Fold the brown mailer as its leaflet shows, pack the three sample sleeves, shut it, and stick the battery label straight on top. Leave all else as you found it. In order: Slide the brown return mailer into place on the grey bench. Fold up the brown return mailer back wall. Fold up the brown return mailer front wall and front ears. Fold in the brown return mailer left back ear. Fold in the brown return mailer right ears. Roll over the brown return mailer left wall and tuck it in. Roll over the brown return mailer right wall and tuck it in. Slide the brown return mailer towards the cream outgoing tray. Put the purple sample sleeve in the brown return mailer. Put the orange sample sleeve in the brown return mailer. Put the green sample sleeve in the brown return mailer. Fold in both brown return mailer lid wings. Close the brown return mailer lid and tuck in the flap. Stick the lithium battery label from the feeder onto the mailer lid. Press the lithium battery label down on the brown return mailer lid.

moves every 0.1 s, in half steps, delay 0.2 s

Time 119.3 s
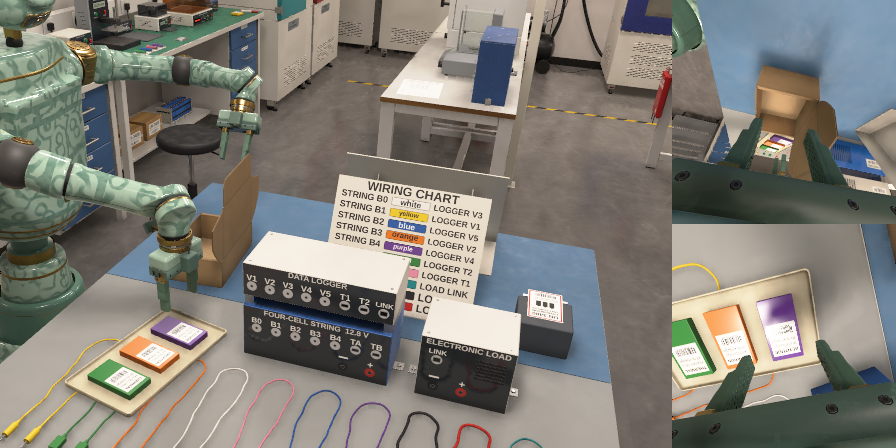C528 R427701536500600500548500588074e358624532 L438673667488582443598500480050e391634746

hold
hold
R497538503
R494574503
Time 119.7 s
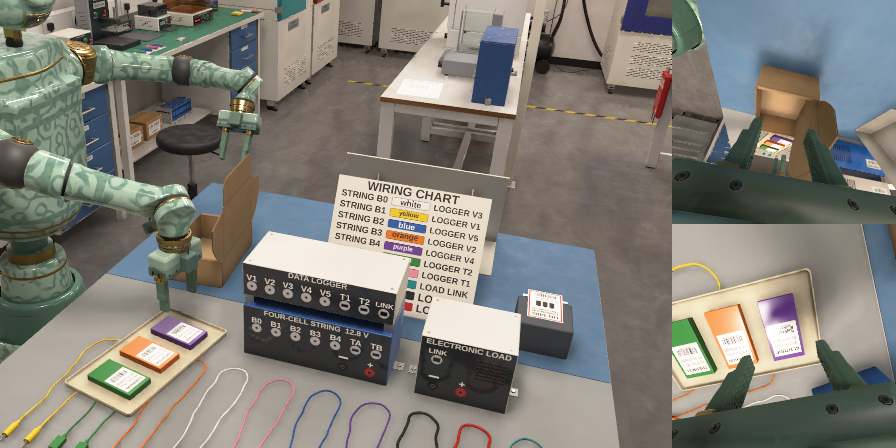C528 R427701536500600500548500588074e358624532 L438673667488582443598500480050e391634745

R494586503
R497572503
R497556503
R497542500
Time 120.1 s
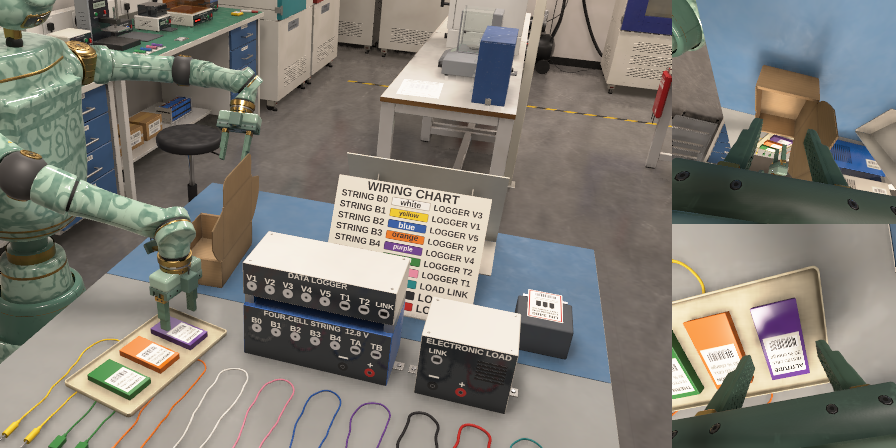C528 R426717537499600500548500588074e360633535 L438673667488582443598500480050e391634745

R500522500
R500508500
hold
R497498500500500500460
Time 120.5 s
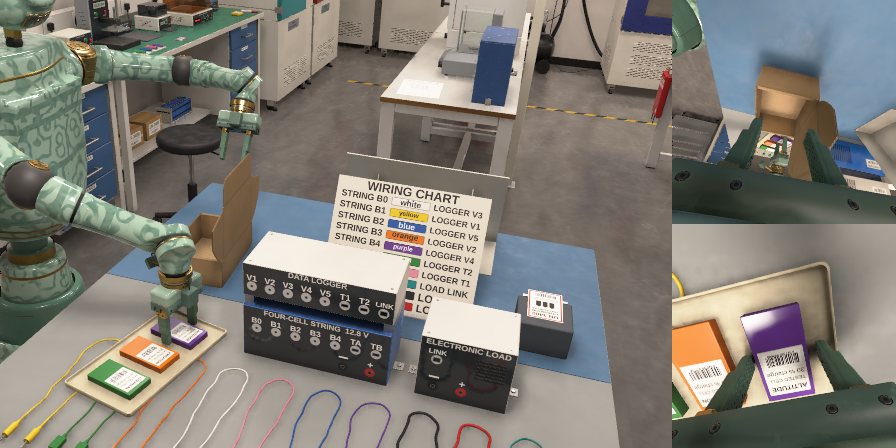C528 R426723537500600500548500588074e360637537 L438673667488582443598500480050e391634745

R497498500500500500460
R500498500500500500460
R500500500500500500490
R499494501500500500490e501490499
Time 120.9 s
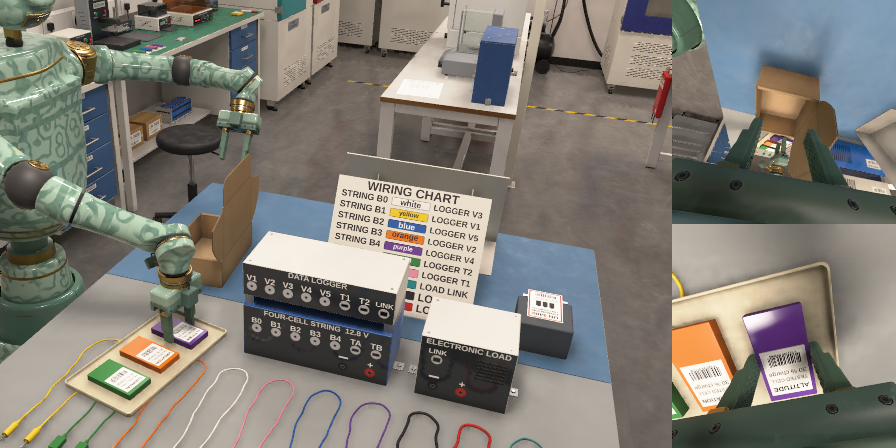C528 R426722537500600500548500588057e360637537 L438673667488582443598500480050e391634745

R497472503500498500490e498474490
R496448507500494500500
R492438517500486500500
R491442527500478500500
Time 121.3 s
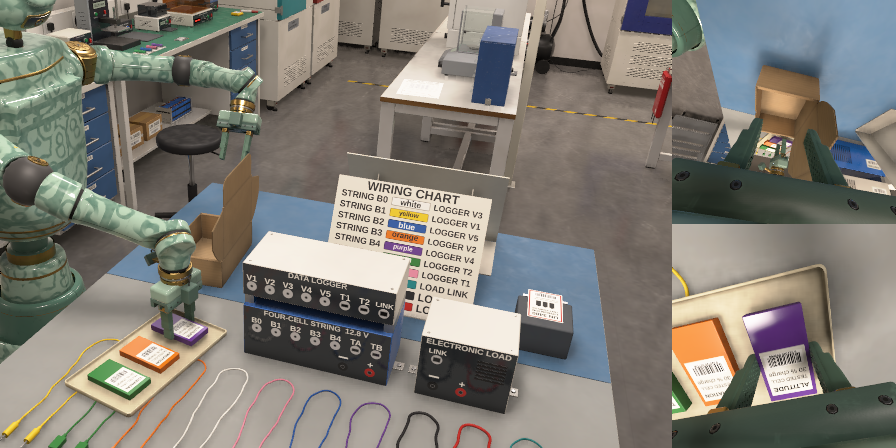C528 R426717537500600500546500589057e360632535 L438673667488582443598500480050e391634745

R489452536500470500500
R486460544501464501500
R485466549501462501500
R483466550500462500500
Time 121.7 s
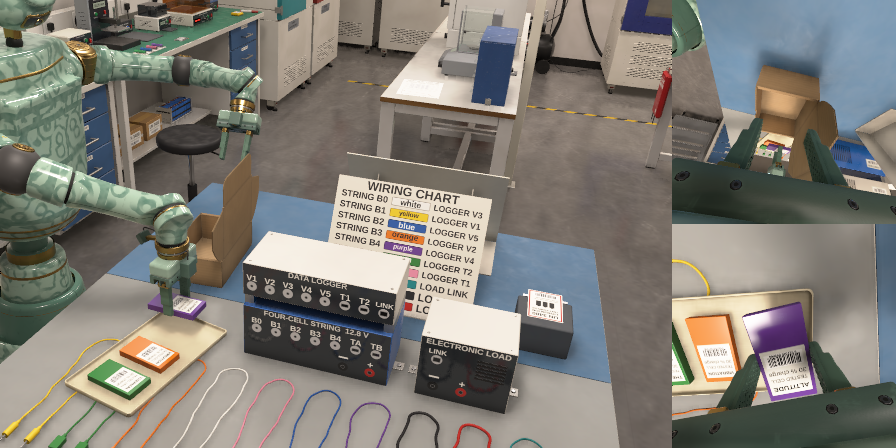C528 R424707545500600500526500596057e357626531 L438673667488582443598500480050e391634745

R483468550500460500500
R486470550500460500500
R489476553501462501500
R491482554501462501500
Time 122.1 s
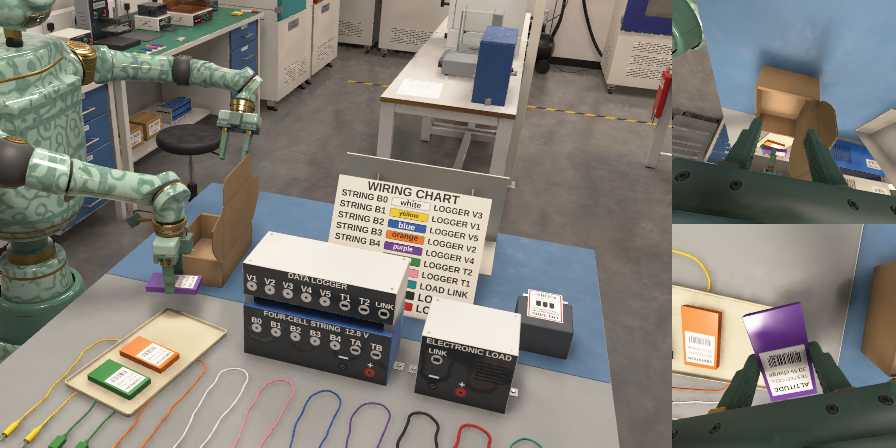C528 R421700555501600500497500600057e357622531 L438673667488582443598500480050e391634745

R491488557500460500500e513488515
R494492560500460500500
R495496561500462500500
R497498560500462500500
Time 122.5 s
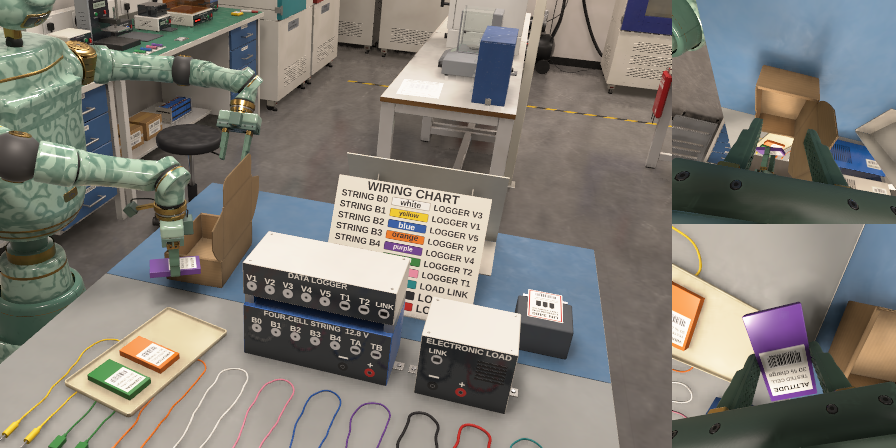C528 R419697569500600500466500594057e359620534 L438673667488582443598500480050e391634745

R499498559500460500500
R502498559500460500500
R506500558500462500500
R511502559500462500500
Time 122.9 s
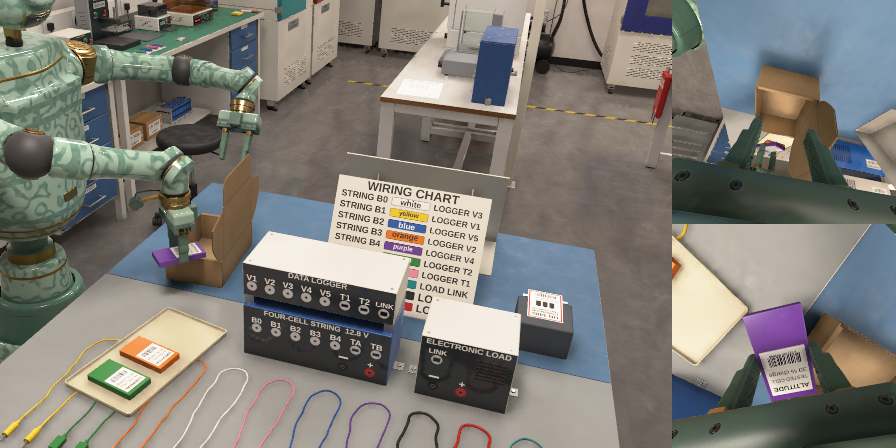C528 R420697580500600500443500582057e364622539 L438673667488582443598500480050e391634745

R511502559500462500500
R511500559500460500500
R511500559501460499500
R511502559500462497500
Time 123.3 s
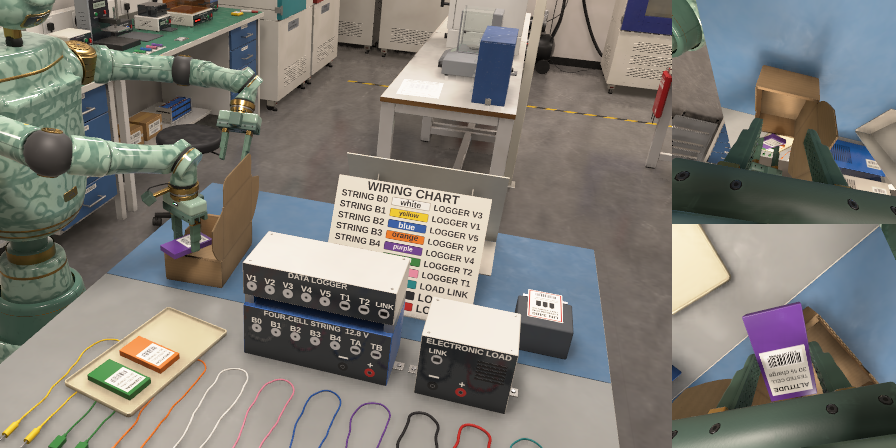C528 R422698593499600500422500562057e369624548 L438673667488582443598500480050e391634745

R512502558500462497500
R511500559500460500500
R511502559500460500500
R509502555500464500500
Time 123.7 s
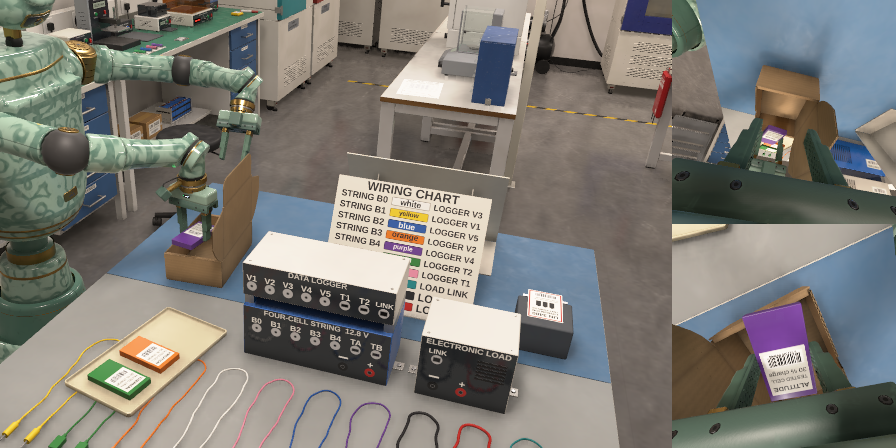C528 R425699606500600500407500537057e374627557 L438673667488582443598500480050e391634745

R506500535501478499500
hold
hold
R499498499
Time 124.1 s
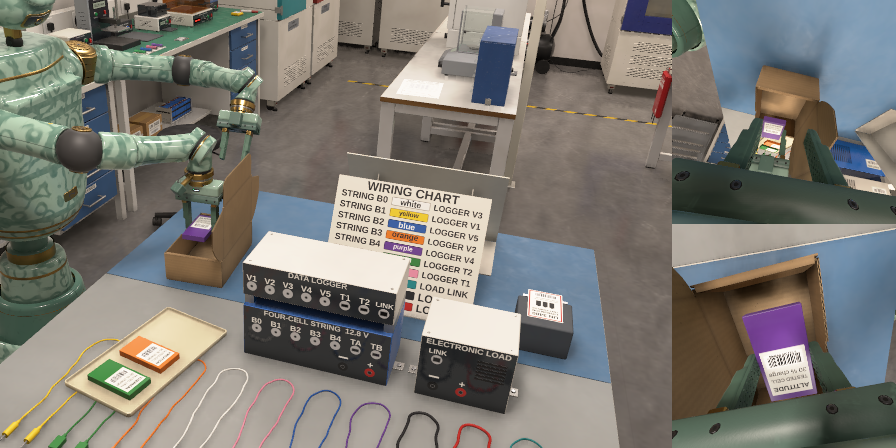C528 R426699613500600500402500520057e375629564 L438673667488582443598500480050e391634745

R499502501
R499528501
R500556500
R500566500
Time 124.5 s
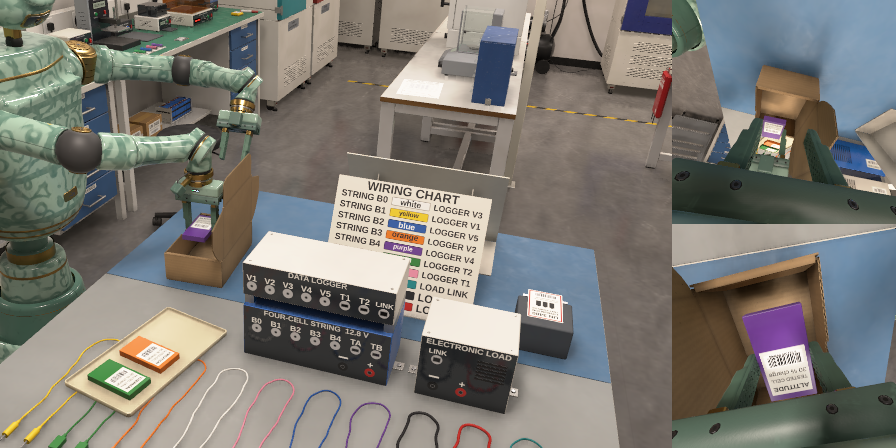C528 R426702613500600500402500520057e375630564 L438673667488582443598500480050e391634745

R500560500e499530513
R497554500
R497548500
R500538500
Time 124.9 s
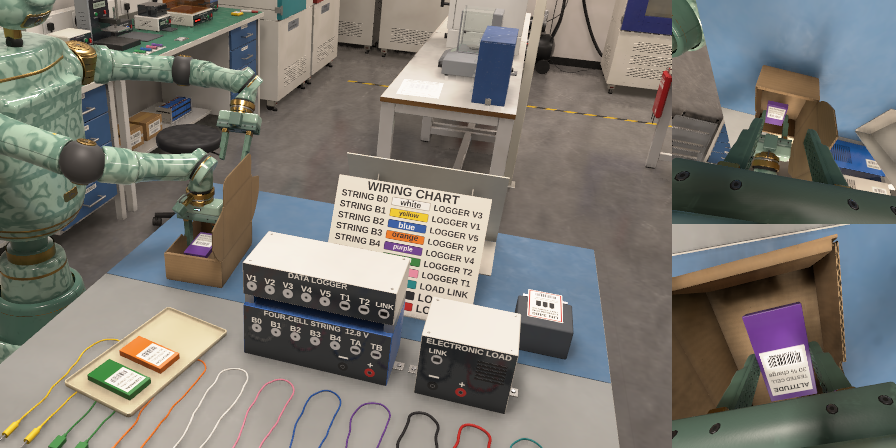C528 R426715613500600500402500520057e375638567 L438673667488582443598500480050e391634745

R500528500
R500516500
R497506500499500499512
hold
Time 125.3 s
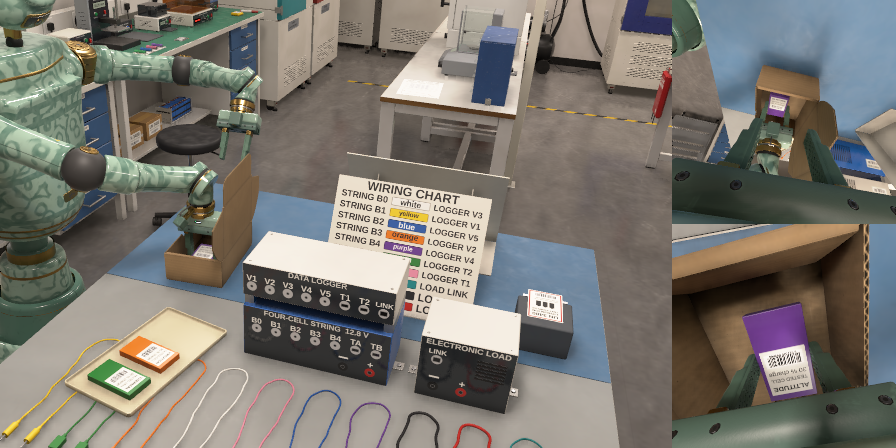C528 R426722613500600500402500520057e374642569 L438673667488582443598500480050e391634745

R500498500500500500500
R500498500
R499492501
R499456499
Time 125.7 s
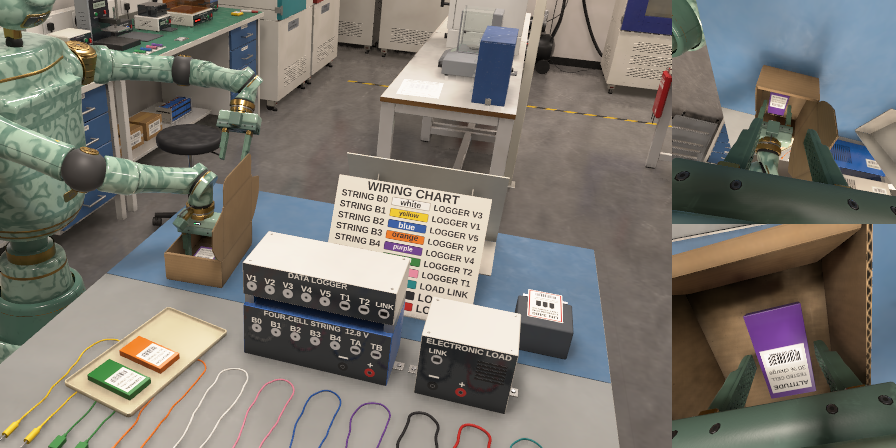C528 R426722613500600500402500520069e374642569 L438673667488582443598500480050e391634745

R498418496
R497410489500506500500
R494422480500512500500
R492442465499518501500
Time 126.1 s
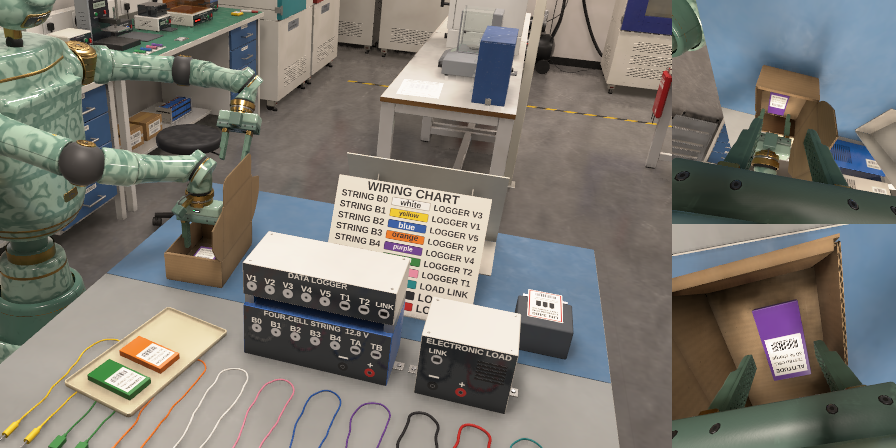C528 R426709612501600500402501522069e375634564 L438673667488582443598500480050e391634745

R490460452500526503500
R486478441501532501500
R485488434500536500500e480478448
R485494431499538501500e478478453
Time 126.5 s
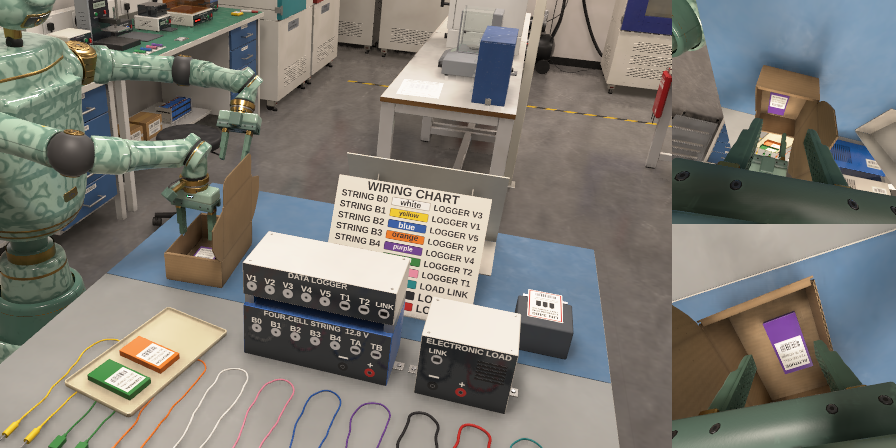C528 R424700603500600500408500539069e373628555 L438673667488582443598500480050e391634745

R485494431500538503503
R485494431501538501500
R486494433500538500500
R488494431500540500500
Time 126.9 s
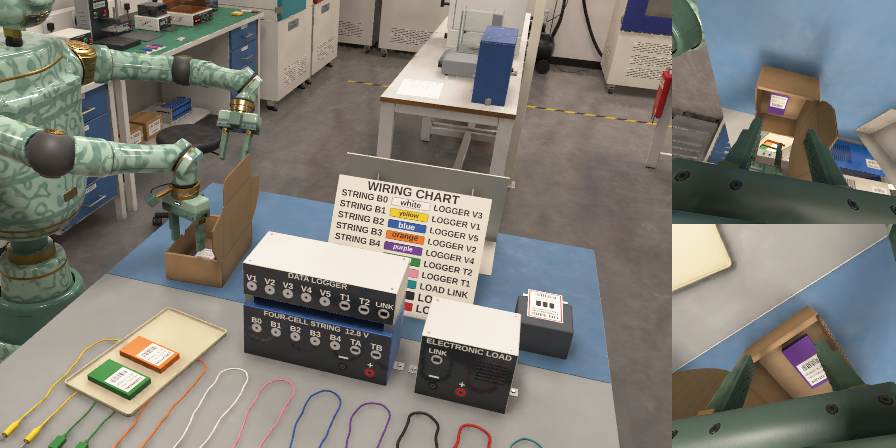C528 R421698588500600500422500563072e367624544 L438673667488582443598500480050e391634745

R490494431500538500500
R496498431499538501500
R500500432499538501500
R502502431500538500500
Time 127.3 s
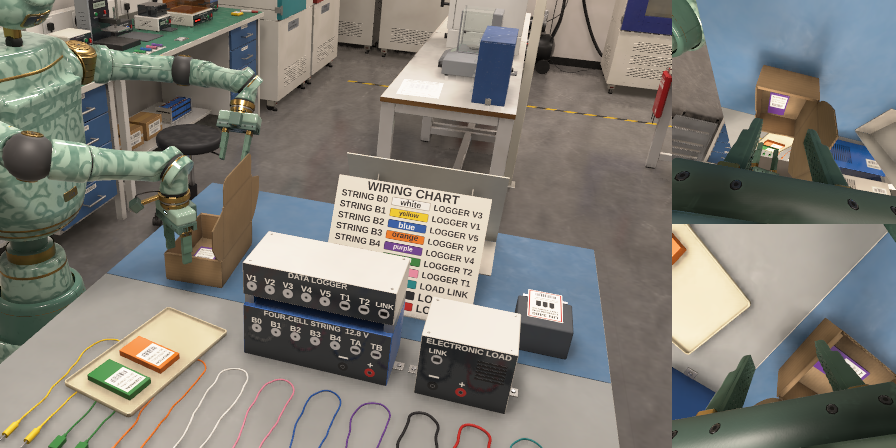C528 R419698574500600500444500583072e361622536 L438673667488582443598500480050e391634745

R502502431500538500500
R499502431500538500500
R497502432500538500500
R496504431500538500500
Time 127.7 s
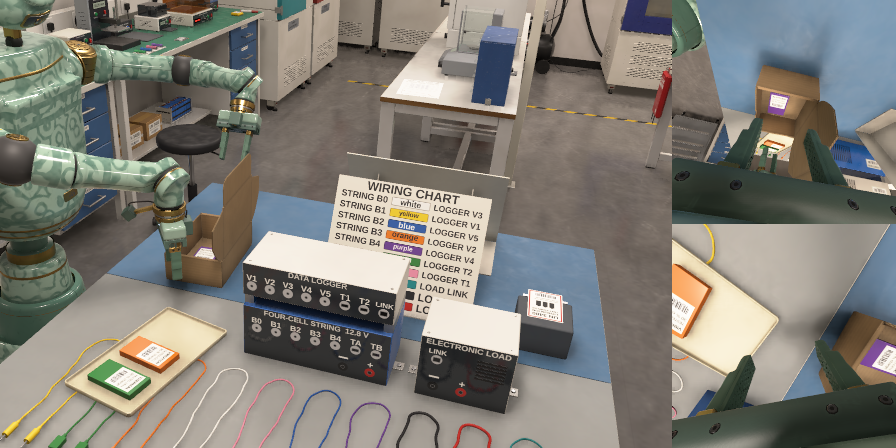C528 R419698559500600500469500595072e356622530 L438673667488582443598500480050e391634745

R496504431500538500500
R495504429500538500500
R495504429500538500500
R493504431500538500500e485496486
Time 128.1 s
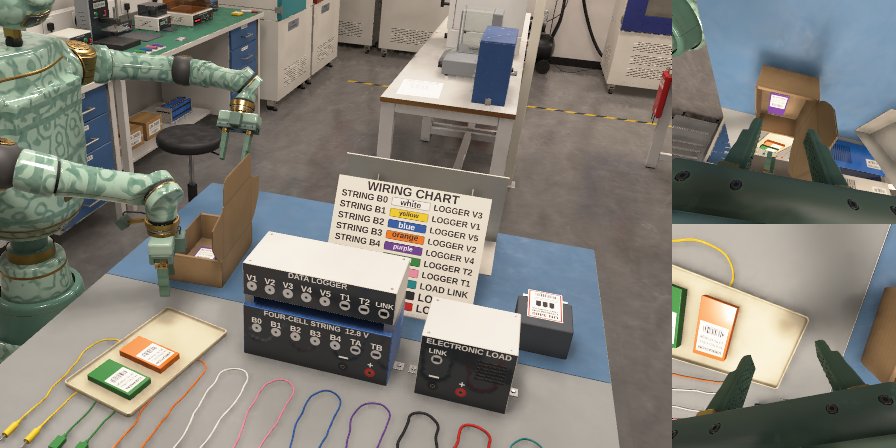C528 R419699544500600501497499600072e352623526 L438673667488582443598500480050e391634745

R495504432499538499500
R495502432497538500500
R493502431499538501500
R493504431500538500500
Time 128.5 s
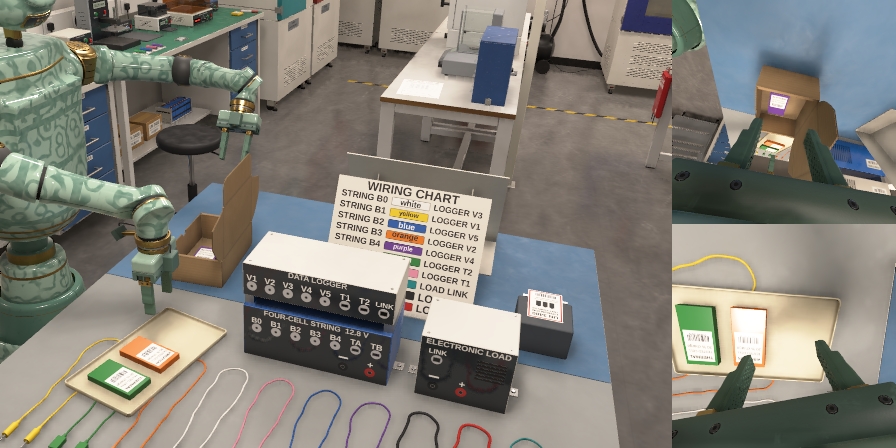C528 R417700529500600500526500597072e349622523 L438673667488582443598500480050e391634745

R495504435500536500500
R496502458500522500500
hold
hold
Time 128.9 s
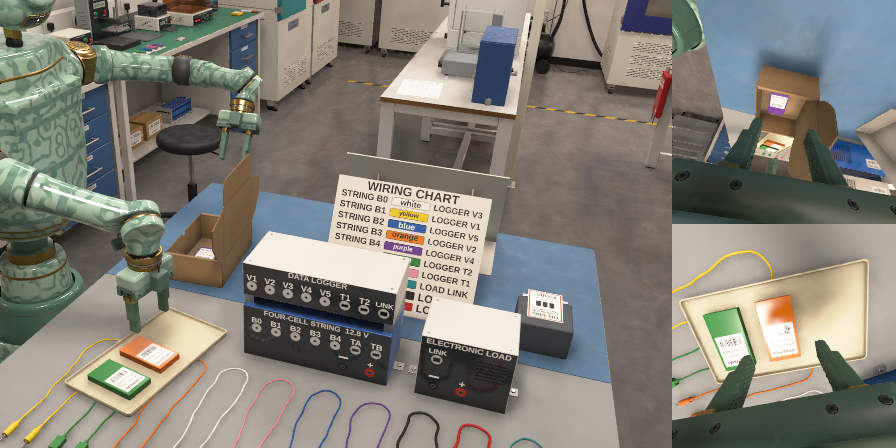C528 R416701517500600501548500588072e348624523 L438673667488582443598500480050e391634745

R500498503499500499500
hold
hold
R496538502
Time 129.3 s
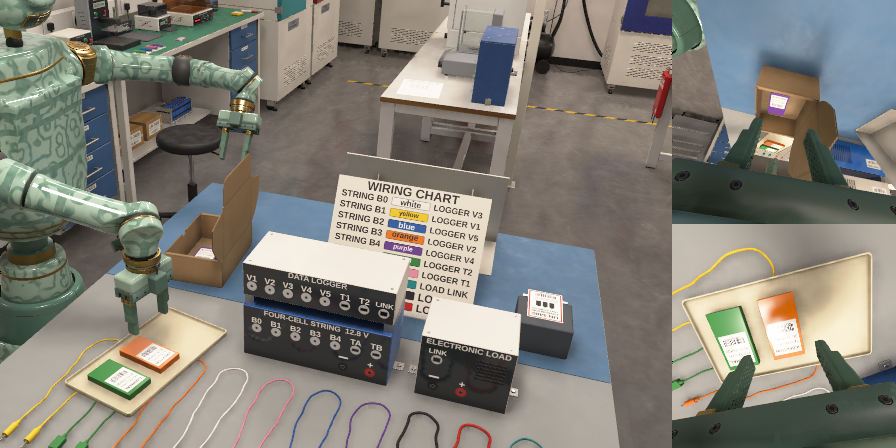C528 R416701516500600500548500588072e347624522 L438673667488582443598500480050e391634745

R495574506500498500500
R493586507
R496572504500498500500
R497556503e510530515
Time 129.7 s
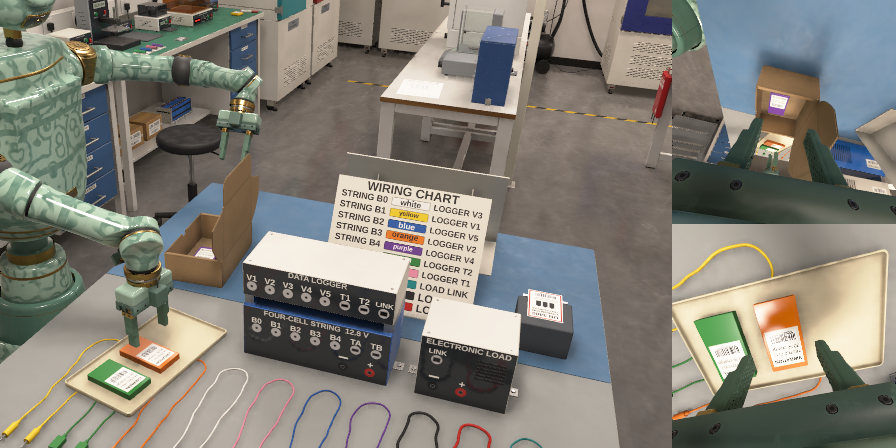C528 R415713517500600500547500588072e349630524 L438673667488582443598500480050e391634745

R499542501e509518514
R499524501
hold
hold
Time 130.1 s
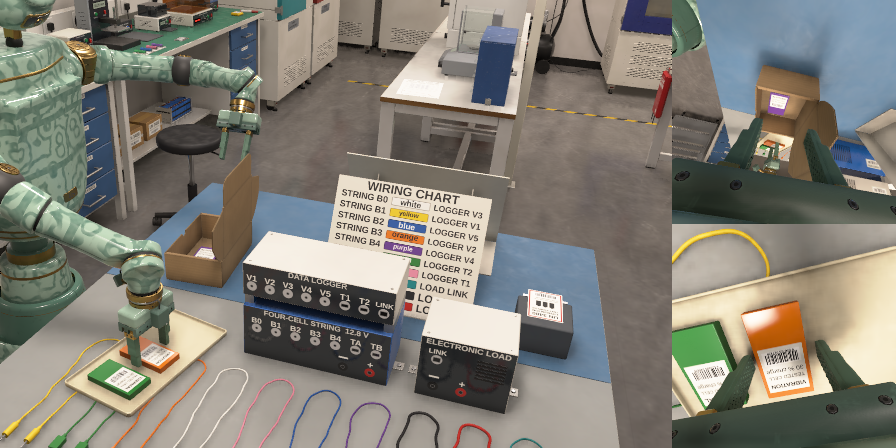C528 R415723518500600500547500588072e351635527 L438673667488582443598500480050e391634745

R500498500500500500460
R500498500500500500460
R499498501500500500460
R499498499501500499490
R500494500500500500490
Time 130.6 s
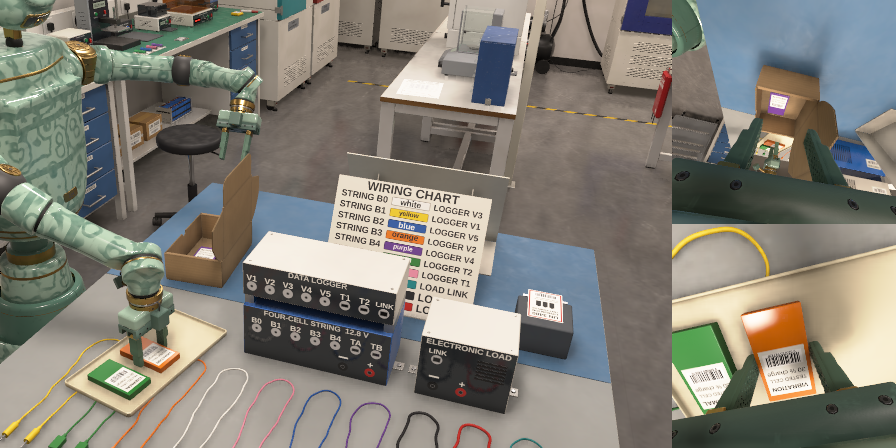C528 R415723518500600500547500588057e351635527 L438673667488582443598500480050e391634745

R499472504500498500490
R500450511500494500500
R501442523500486500500
R503448538500478500500
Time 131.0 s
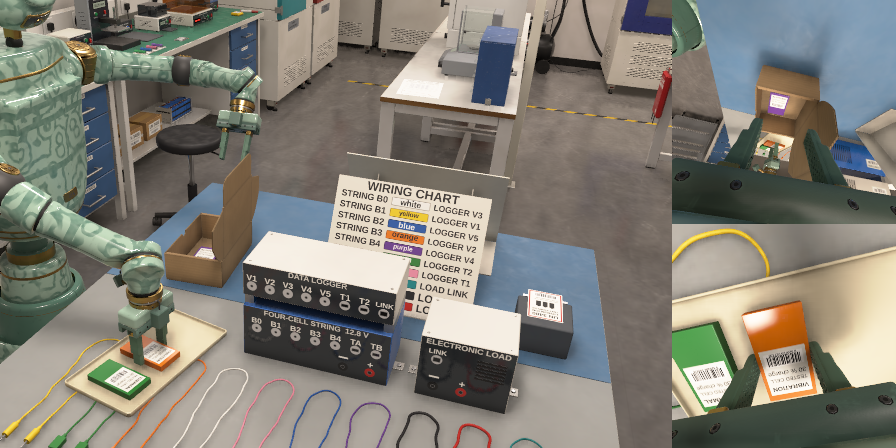C528 R415719518500600500546500589057e350632525 L438673667488582443598500480050e391634745

R503458552500470500500
R505468562500466500500
R505472568500462500500
R507474569501460501500
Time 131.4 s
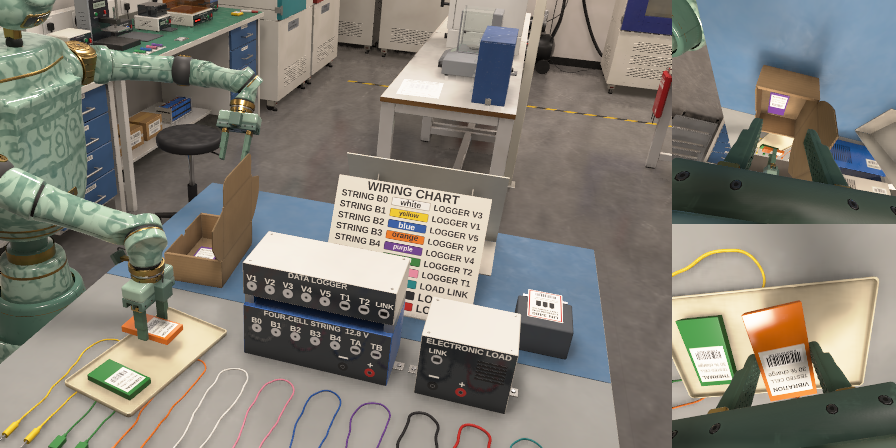C528 R416709527500600500529500596057e349627524 L438673667488582443598500480050e391634745

R507474569501460501500e517482513
R507474569500462500500
R505476568500462500500
R505476568500462500500
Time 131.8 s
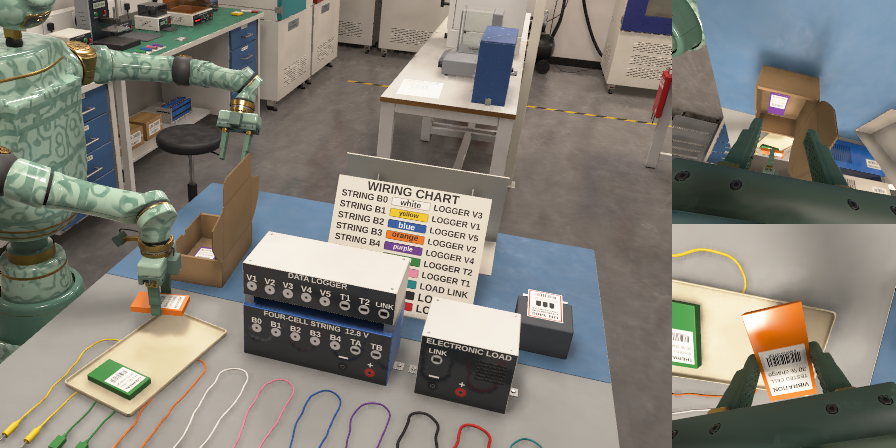C528 R418704542500600500500500600057e352624526 L438673667488582443598500480050e391634745

R504478569500462500500
R501482569500460500500
R500486571500460500500
R498490572500462500500
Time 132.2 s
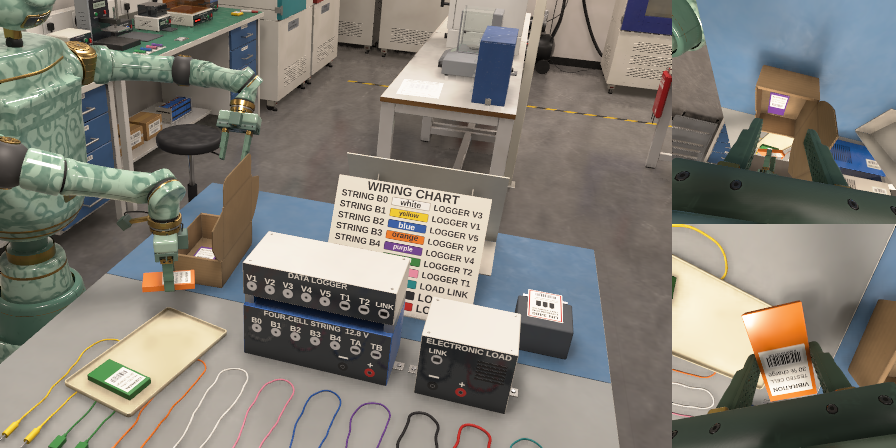C528 R419699556500600499472501596057e356622530 L438673667488582443598500480050e391634745

R497494571500462500500
R497496571501462501500
R501498572501460501500
R504498572500460500500
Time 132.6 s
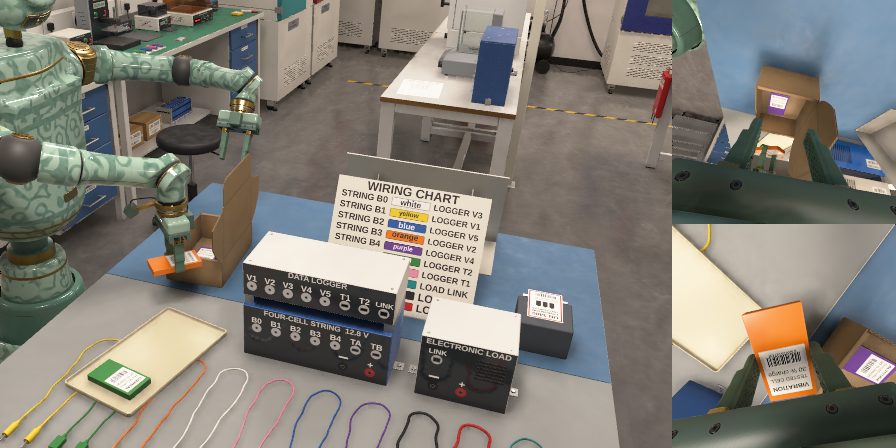C528 R419698571500600499446501584057e361622535 L438673667488582443598500480050e391634745

R507500572500462500500e530502541
R510500572501462499500e531502546
R514502570501462499500
R514502570501462499500
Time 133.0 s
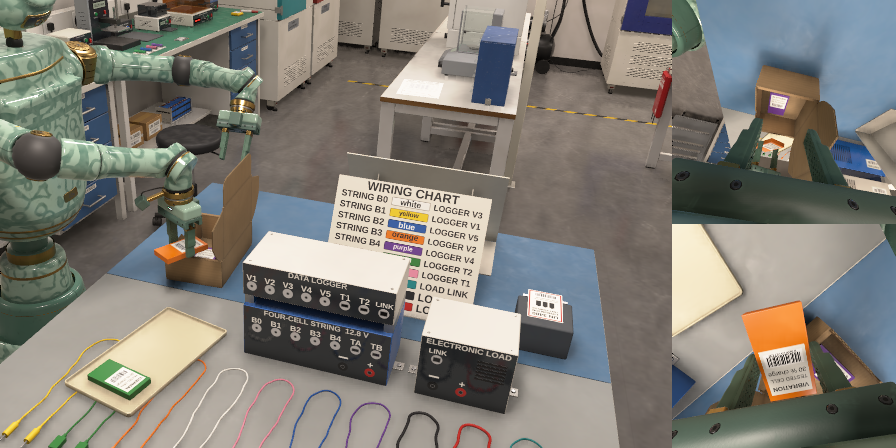C528 R420698587499600500424500565057e367623544 L438673667488582443598500480050e391634745

R513502572500460500500
R513502572499460499500
R514502570500462497500
R512502566501464499500
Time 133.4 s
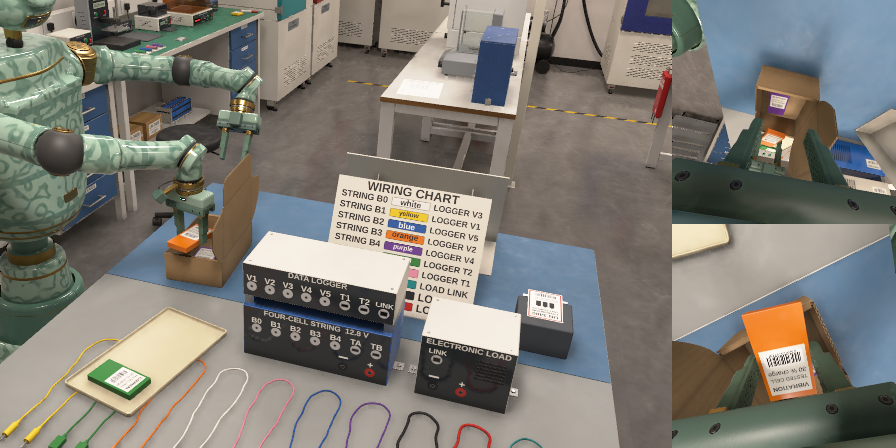C528 R424699604499600500407500537057e373626556 L438673667488582443598500480050e391634745

R507500542500478500500
R502498515
hold
R499498499501500499500
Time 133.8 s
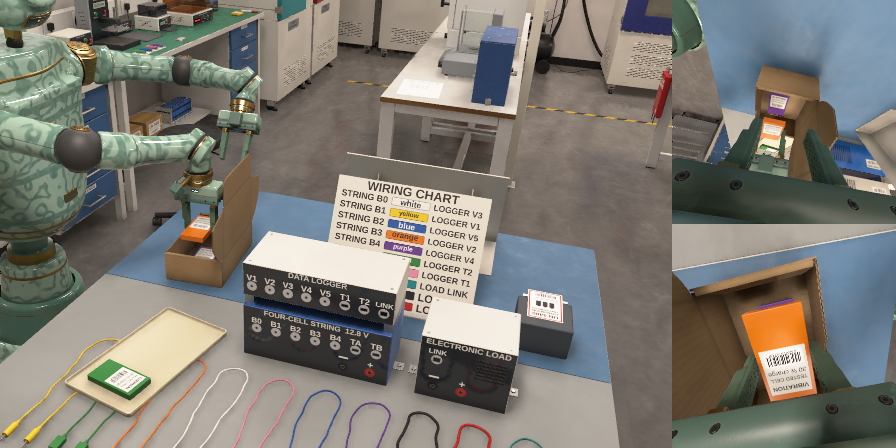C528 R426699613499600500402500520057e376628564 L438673667488582443598500480050e391634745

hold
hold
R499534499
R499566499
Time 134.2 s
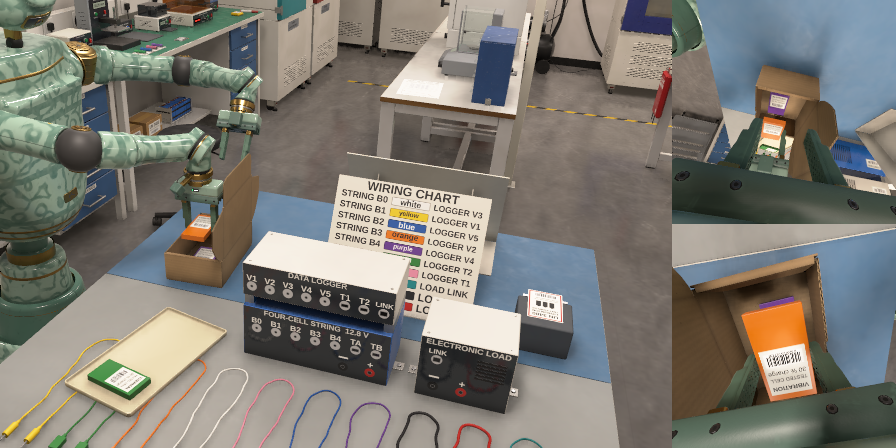C528 R426699613500600500402500520057e376628563 L438673667488582443598500480050e391634745

R499574501
R501560501
R500548500
R497538500
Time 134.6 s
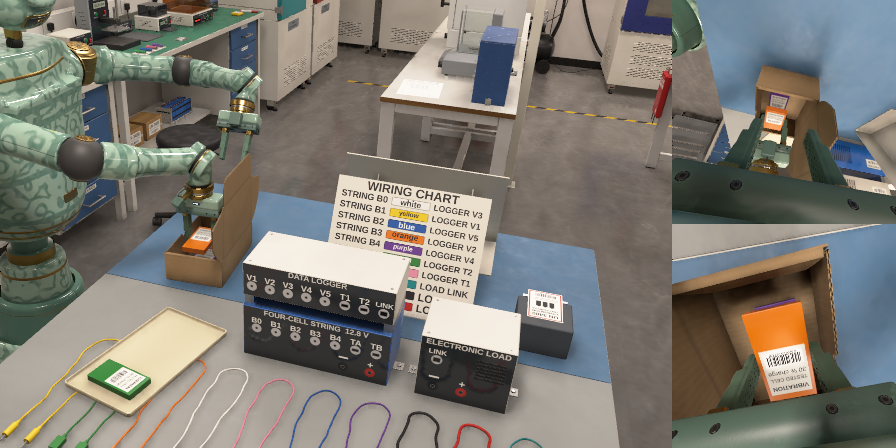C528 R426712613500600500402500520057e375637566 L438673667488582443598500480050e391634746

R499522501
R500508500500500500512
hold
hold
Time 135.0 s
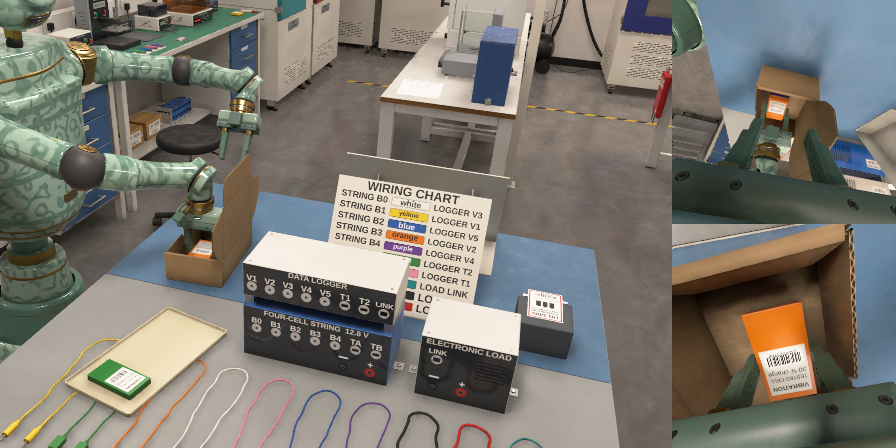C528 R426719613500600500402500521057e375641568 L438673667488582443598500480050e391634746

hold
R499492499
R497458497e502468489
R497424494500502500500
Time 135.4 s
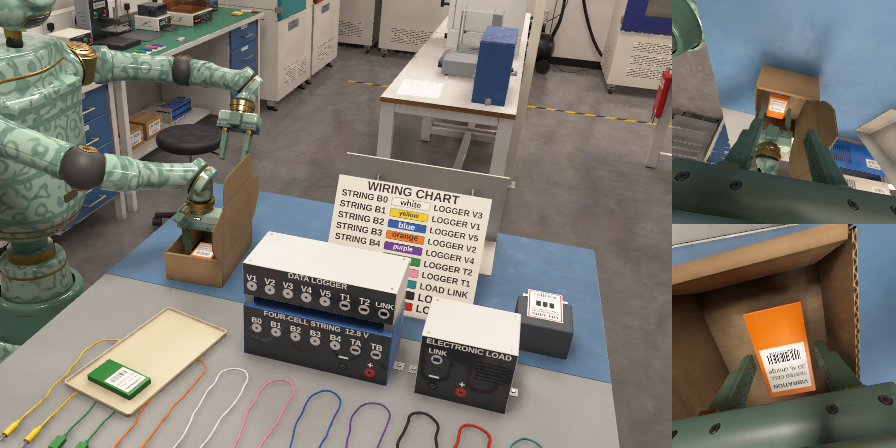C528 R426718613500600500402500520069e375640567 L438673667488582443598500480050e391634745

R495420482500508500500
R490436466499516501500
R488454451499524501500
R486472435500530500500
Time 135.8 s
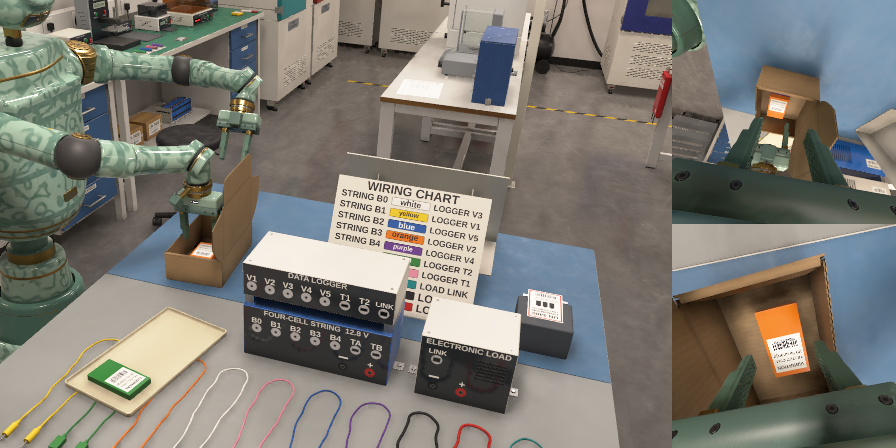C528 R425703609500600500403500526069e374630561 L438673667488582443598500480050e391634745

R483484424501534501500
R481490420501536501503
R481492420499538501500
R483492419499538501500
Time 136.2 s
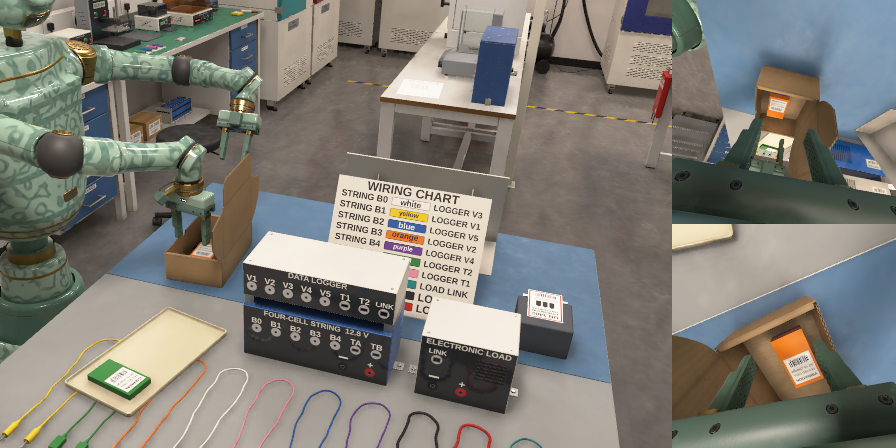C528 R422699594501600500413500548072e369626548 L438673667488582443598500480050e391634745

R484494420500536500500
R484496420501538501500e466486452
R486500418500538503500
R486500418499538501500
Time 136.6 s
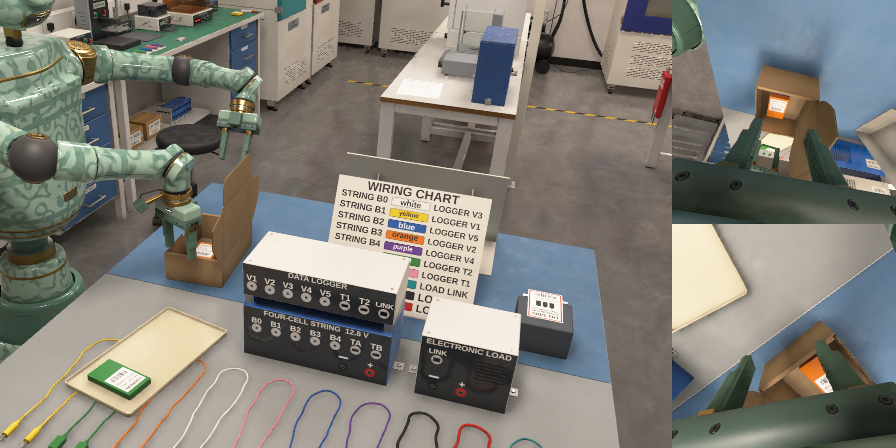C528 R419698577500600500429500571072e362623536 L438673667488582443598500480050e391634745

R486502418500538500500
R487502420500536500500
R487504420500536500500
R488504418500538500500
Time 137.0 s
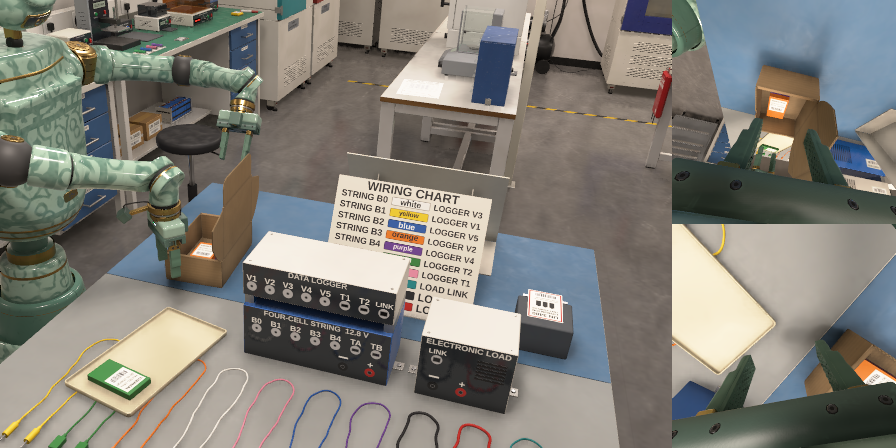C528 R416698560500600500452500588072e354622528 L438673667488582443598500480050e391634745

R487502417500538500500
R486502418499538501500
R487504420499538501500
R488504418500538500500
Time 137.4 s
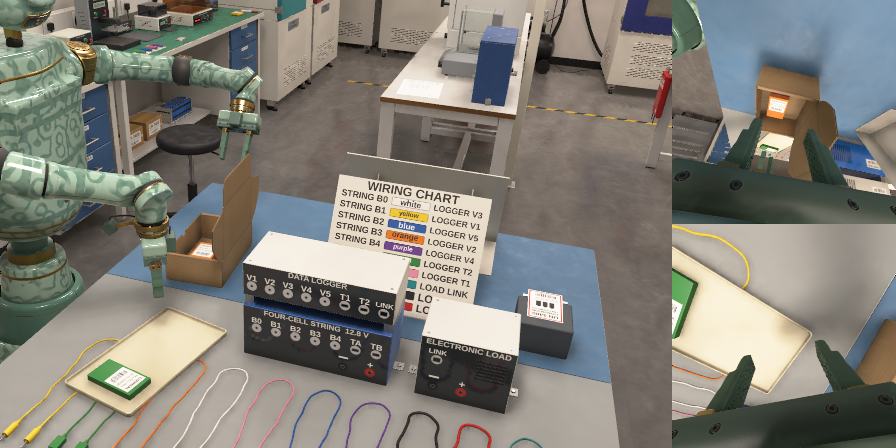C528 R413699542500600500478500598072e347623522 L438673667488582443598500480050e391634745

R488502418499536499500e477498484
R488502418499536499500e481496488
R488502418500538500500
R486504418500538500500
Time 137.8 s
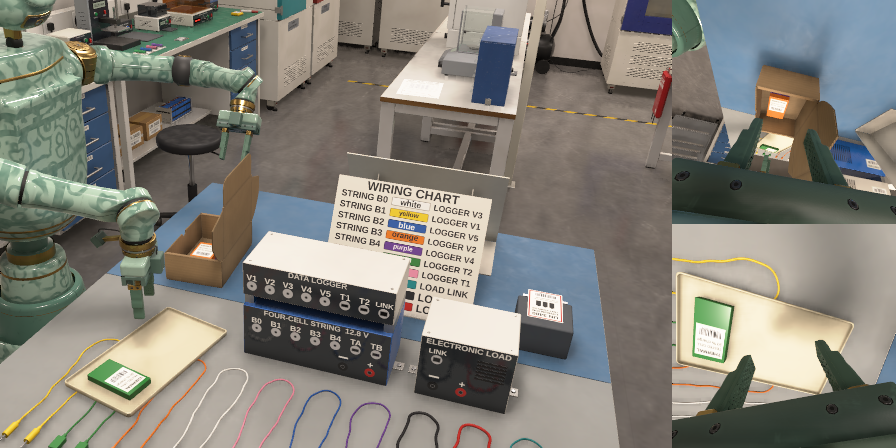C528 R411700524500600500506500600072e342623519 L438673667488582443598500480050e391634745

R487504420500538500500
R488502418499538499500
R488502418497536500500
R489502424499534501500
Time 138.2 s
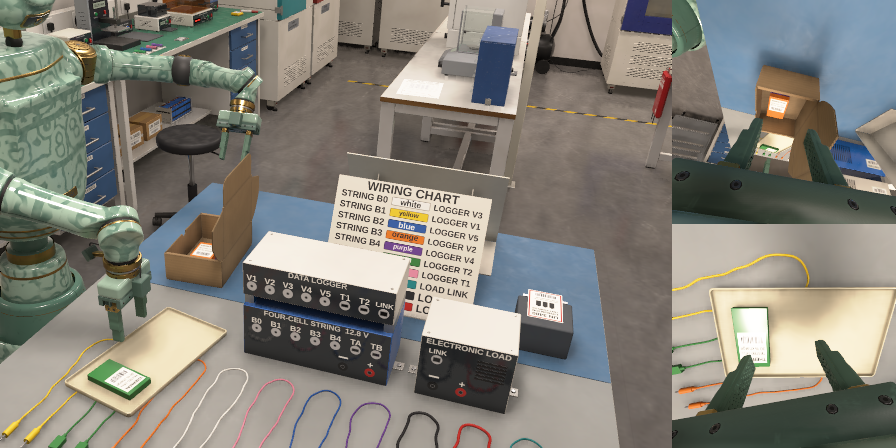C528 R408701507500600501533499594072e339624517 L438673667488582443598500480050e391634745

R493502452500522500500
hold
hold
hold
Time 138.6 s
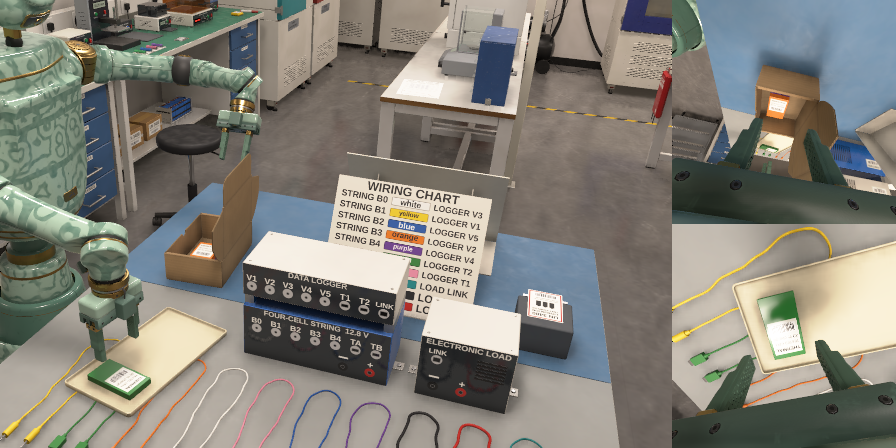C528 R406701496500600500549500587072e340626518 L438673667488582443598500480050e391634745

R496536504
R492572509500498500500
R492582509e510534510
R493570507e512530511
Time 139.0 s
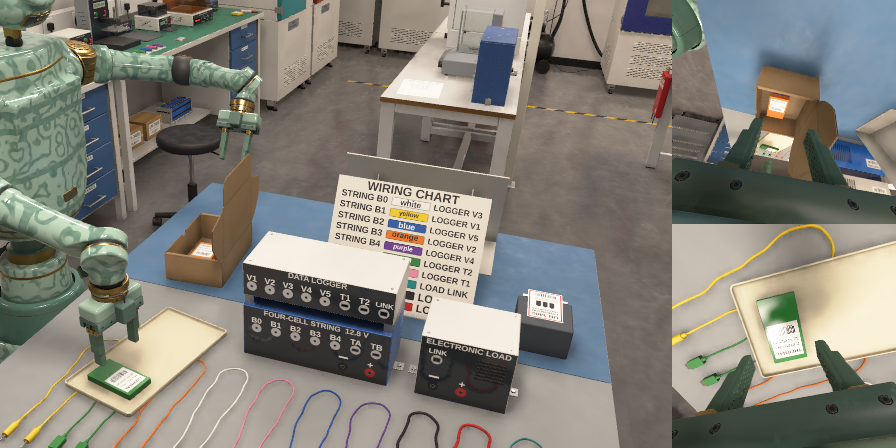C528 R405709497500600500548500588072e341629519 L438673667488582443598500480050e391634745

R496554504e509528511
R497540503e509524511
R499524499e505516507
R500508500e503504503
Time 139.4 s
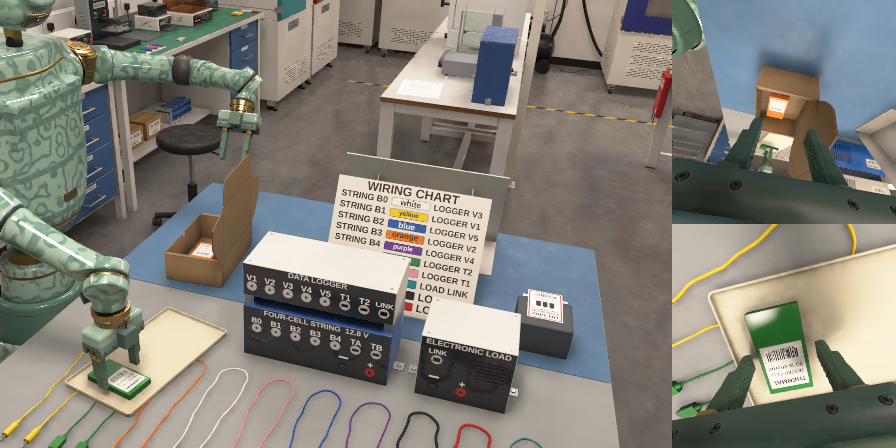C528 R404721498500600500548500588072e343635521 L438673667488582443598500480050e391634745

hold
R500496500500498500460
R499498501500498500460
R500500500500500500460
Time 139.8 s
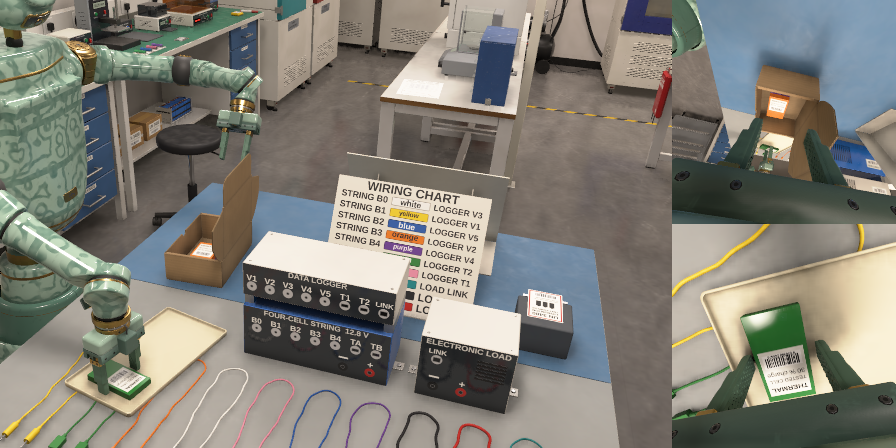C528 R404722498500600500547500588062e344636521 L438673667488582443598500480050e391634745

R499500499500500500490
R499496501500500500490
R500474506500498500490
R502450513499494499500
